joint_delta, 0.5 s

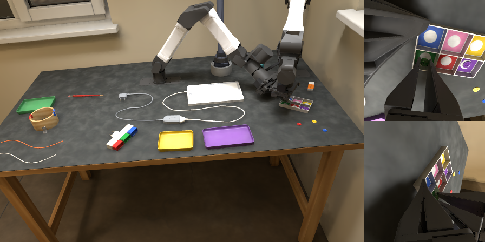R joints 73 37 105 -14 112 107, 250 250 802, 57 60 -56, 40 40 83, 0. L joints 17 9 117 54 90 -14, 304 236 809, 0 0 -100, 51 86 0, 14. Camera 1277 -73 1474, -79 -9 -61, -5 99 -9

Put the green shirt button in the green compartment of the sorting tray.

L498515519464500500499
